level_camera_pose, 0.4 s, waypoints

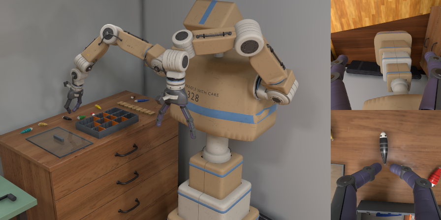R -495 793 1937, -29 93 23, 61 0 79, 13, tips 0 -15 146, 0 14 147. L 31 562 1207, 0 100 0, -77 0 64, 126, tips 0 75 146, 0 -74 147. Base. Camera 856, 0 38 93, 100 0 0
R376698734471593523561500579013t500500500i500500500 L508640552500600500423500564126t500500500i500500500 B500500500

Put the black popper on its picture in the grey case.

R373699736464591523553500585013t500501500
